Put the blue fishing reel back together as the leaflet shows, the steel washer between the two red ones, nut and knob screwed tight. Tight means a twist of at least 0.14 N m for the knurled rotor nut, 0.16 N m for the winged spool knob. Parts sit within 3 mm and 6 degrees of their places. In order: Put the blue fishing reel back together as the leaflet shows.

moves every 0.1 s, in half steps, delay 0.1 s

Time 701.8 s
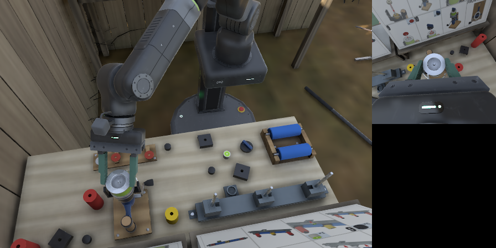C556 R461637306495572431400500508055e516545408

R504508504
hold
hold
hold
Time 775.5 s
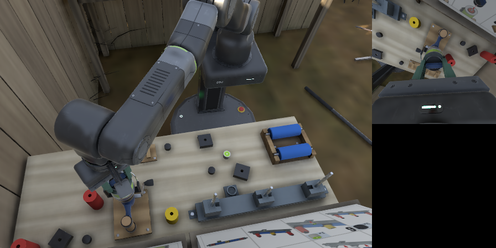C556 R462637308500600500418500443041e514568384

R502498502500598500500
R502498502500580500500
R502498502500558500500
R502498502500530500500
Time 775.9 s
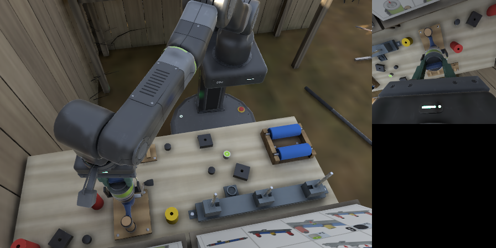C556 R462637307500600500400500505041e513568384

R504498506500510500500
hold
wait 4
R502498502500500500500
hold
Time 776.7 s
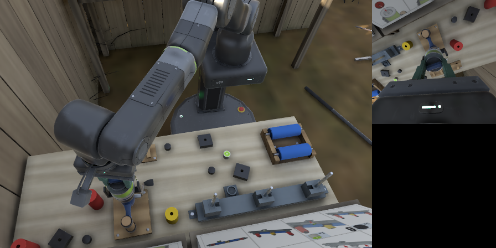C556 R462637307500600500401500511040e514568384

hold
hold
R502498504500500500512
hold
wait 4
